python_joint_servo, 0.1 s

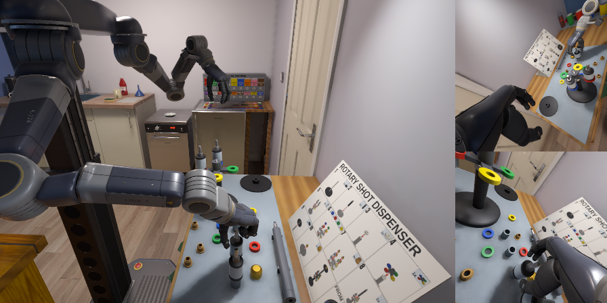R joints 73 50 -95 78 77 -49 -44, 492 -280 105, 0 0 -100, 74 67 0, 47, tips 15 15 124, 24 78 125, 6 78 126, -10 41 66, -21 39 60. L joints 64 56 -58 123 67 -95 5, 411 201 373, 0 0 -100, -83 56 0, 44, tips 15 -17 124, 24 -76 125, 6 -76 125, -10 -40 66, -22 -39 59. Torso joints 789. Base. Camera 485 -734 565, -3 91 -42, 100 4 0
right.servo_j([1.281, 0.877, -1.657, 1.364, 1.337, -0.853, -0.760])
right.gripper.move(0.047)
right.move_thumb(0.015, 0.015, 0.124)
right.move_index(0.024, 0.078, 0.125)
right.move_middle(0.006, 0.078, 0.126)
right.move_ring(-0.010, 0.041, 0.066)
right.move_little(-0.021, 0.039, 0.060)
left.servo_j([1.116, 0.977, -1.005, 2.138, 1.175, -1.664, 0.086])
left.gripper.move(0.044)
left.move_thumb(0.015, -0.017, 0.124)
left.move_index(0.024, -0.076, 0.125)
left.move_middle(0.006, -0.076, 0.125)
left.move_ring(-0.010, -0.040, 0.066)
left.move_little(-0.022, -0.039, 0.059)
torso.move(0.789)
base.move(0.000, 0.000, 0.000)

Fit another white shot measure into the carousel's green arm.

right.servo_j([1.276, 0.856, -1.659, 1.332, 1.337, -0.836, -0.790])
right.move_index(0.024, 0.077, 0.125)
right.move_middle(0.006, 0.078, 0.125)
right.move_little(-0.021, 0.039, 0.059)
left.move_little(-0.021, -0.039, 0.058)
